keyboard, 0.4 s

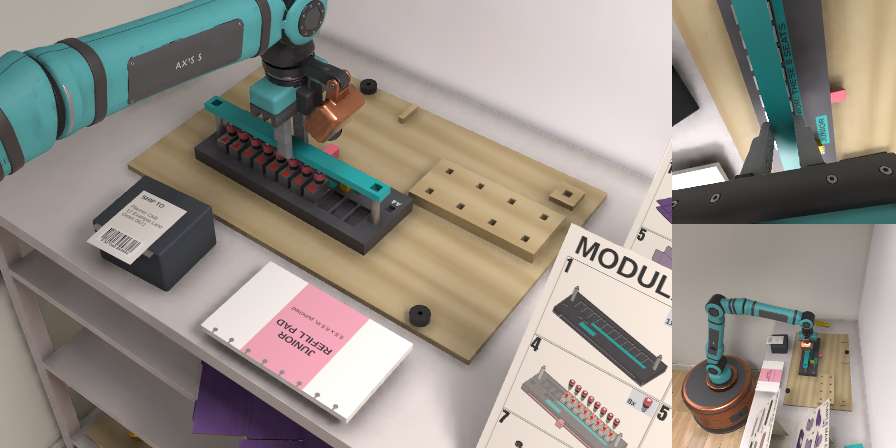R -67 900 1052, 1 100 0, 63 0 78, 24. Camera 1820, -1 71 70, 100 1 0

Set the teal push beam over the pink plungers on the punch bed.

> f10 x8
